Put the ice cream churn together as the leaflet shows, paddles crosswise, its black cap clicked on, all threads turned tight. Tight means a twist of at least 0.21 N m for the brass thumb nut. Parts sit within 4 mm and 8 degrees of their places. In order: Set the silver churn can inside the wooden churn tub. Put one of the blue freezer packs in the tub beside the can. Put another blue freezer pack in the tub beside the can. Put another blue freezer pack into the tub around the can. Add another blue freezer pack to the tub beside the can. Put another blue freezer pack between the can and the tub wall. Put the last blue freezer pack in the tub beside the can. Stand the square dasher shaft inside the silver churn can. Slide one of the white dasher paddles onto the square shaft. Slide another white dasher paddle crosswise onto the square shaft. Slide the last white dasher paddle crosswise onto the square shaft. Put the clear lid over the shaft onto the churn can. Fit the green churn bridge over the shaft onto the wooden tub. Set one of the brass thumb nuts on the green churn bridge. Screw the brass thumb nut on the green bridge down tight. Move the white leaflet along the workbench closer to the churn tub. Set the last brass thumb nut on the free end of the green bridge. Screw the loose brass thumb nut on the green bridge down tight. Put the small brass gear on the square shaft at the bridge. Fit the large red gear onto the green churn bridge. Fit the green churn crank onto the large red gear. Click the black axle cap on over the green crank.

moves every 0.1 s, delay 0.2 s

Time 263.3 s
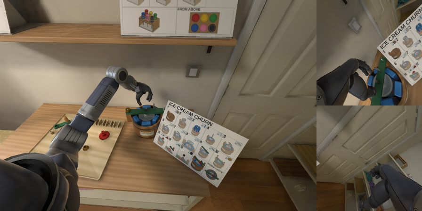C543 R620579281539591516553464577077t515501624i521592625m504594625r488594622l472596606e616572185 L479619383499600500428499431043t515482624i524424625m506424626r490460566l479461559e420602310

Rt500510500i500490500m500488500r500489500l500486501 L454516482500492500500e484516466
Rt500508500i500496500m500498500r500494500l500491500 L453516482499492500500
R499500500t500499500i500498500m500498500l500500499 L453516481499492500500
R495501506499500502500t500501500i500497500m500498500r500498500l500498500e510499516 L454515482500492500500
R490503514497500504500t501516497i500490499m500493499e519492531 L454515482500492500500
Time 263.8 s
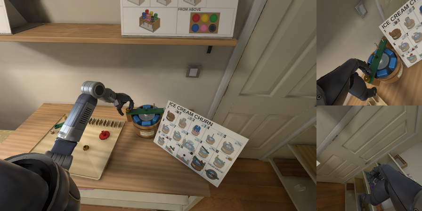C543 R620579281539591516553464577043t515518624i521576625m504577625r488577622l473579610e616572186 L454628373500600500440500420043t515482624i524424625m506424626r490460566l479461559e411613290

R483505526494500506500t500502500i500499500m500497500l500497500e527477548 L453516482500492501500
R476507536492500508500l500499500e528468564 L453517482499492501500
R472508542491500510500e521470573 L453516482499491500500
R470508543491500511500i500502500m500501500e512479574 L453516482500491500500
R469508543491501511500e503478570 L453516481500492500500
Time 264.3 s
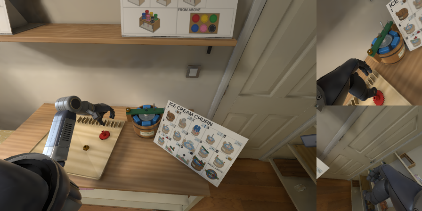C543 R612582292530595508555476580036t515522624i521572625m504574625r488575622l472577609e627563207 L428638363500600500453500412043t515482624i524424625m506424626r490460566l479461559e411620273

R470509543491501511500e496480564 L453515480500492500500
R470509543492501511500e491490561 L453515481500492500500e505505488
R470509543492501511500 L454515482500492501500e511508496
R471509544492501511500 L454516482500492501500e511507501
R471509544492501511500 L454516481499492500500e508504503
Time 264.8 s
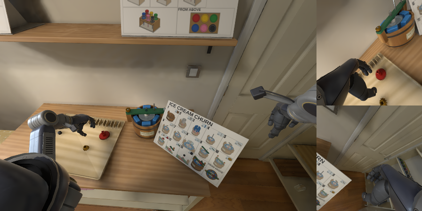C543 R595587316509599490559503580040t515519624i521574625m504574625r488575622l472577609e628553244 L402647353500600500468500405043t515482624i524424625m506424626r490460566l479461559e413624262

R471510543492501511500 L454516481499491500500e502501502
R471510543492502511500 L454515481500491501500e499499503
R471510543492502511500 L453515480500492501500e495497503
R472510542492502511500 L454515481500492500500
R473515539493502510500 L454515481500492500500
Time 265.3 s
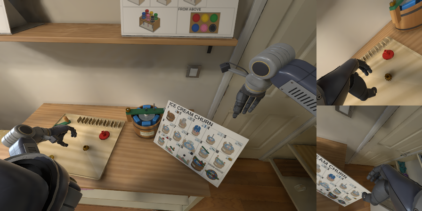C543 R578593340487595473558529576040t515519624i521574625m504574625r488575622l472577609e615554272 L376656343500600499484499401043t515482624i524424625m506424626r490460566l479461559e416626263

R475521533494502509500 L454515482500492501500
R482530519496502506500 L457515482500492501500
R490536505499501503500 L463515484500493501500
R496531497e501516499 L477514489501495501500
R499521495e502509499 L490512494
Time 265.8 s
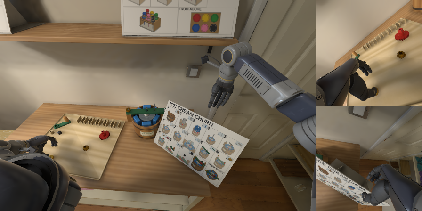C543 R563603359470587460554549568040t515519624i521574625m504574625r488575622l472577609e597560290 L351665333501600499499499400043t515482624i524424625m506424626r490460566l479461559e409620263

R501510496 L497507497
L500502499
hold
R500499499
hold
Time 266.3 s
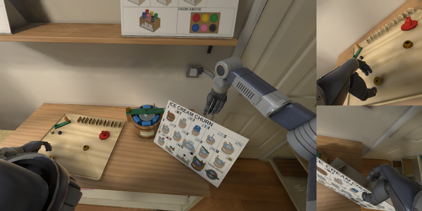C543 R561613359469587461554550568040t515519624i521574625m504574625r488575622l472577609e597565289 L343671331500600500504500400043t515482624i524424625m506424626r490460566l479461559e406618265

hold
R502499498 L502498498
L503498498
R502499499
hold
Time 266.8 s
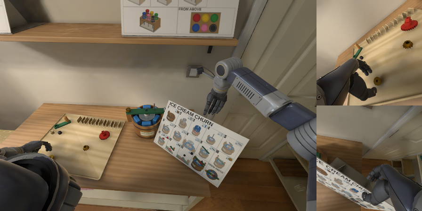C543 R561613359469587461554549568040t515519624i521574625m504574625r488575622l472577609e597565289 L344671330500600500503500400043t515482624i524424625m506424626r490460566l479461559e406618264

hold
R498505495
R496510492
R496513491
R495515491
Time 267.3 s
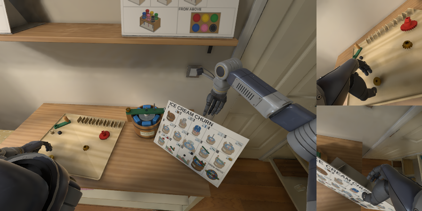C543 R561615358469587461554550568040t515519624i521574625m504574625r488575622l472577609e598566289 L344671330500600500503500400043t515482624i524424625m506424626r490460566l479461559e407619264

R494516490
R494515490
R495514491
R496511493t500505500i500496500m500496500r500495500l500497500
R498506495i500495500m500495500l500496500
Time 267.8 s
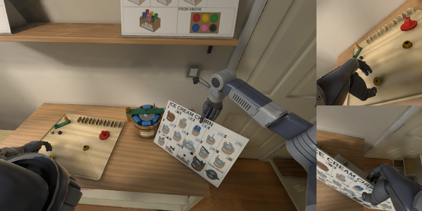C543 R557623354469587461554549568040t515519624i521574625m504574625r488575622l472577609e600571287 L344671330500600500503500400043t515482624i524424625m506424626r490460566l479461559e407619264

Rt500505500i500495500m500495500r500495500l500496500
Rt500505500i500495500m500495500r500495500l500496500
Rt500504500i500495500m500495500r500495500l500495500
Rt500504500i500495500m500495500r500495500l500495500
Rt500505500i500495500m500495500r500495500l500495500
